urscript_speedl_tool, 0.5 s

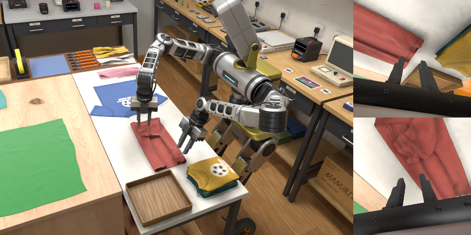R -100 798 1062, -3 100 -2, 100 3 6, 31. L 69 829 939, -37 91 -20, 60 7 -80, 31. Base. Camera 1767, 3 58 81, 100 -5 0

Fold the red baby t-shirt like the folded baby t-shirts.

speedl(in_tool([-0.013, 0.006, 0.000, 0.06, -0.03, 0.07]), a=5) # right
rq_move(183) # right
speedl(in_tool([0.010, 0.001, 0.004, 0.07, -0.14, 0.20]), a=5) # left
rq_move(183) # left
set_base([0.000, 0.000, 0.000])
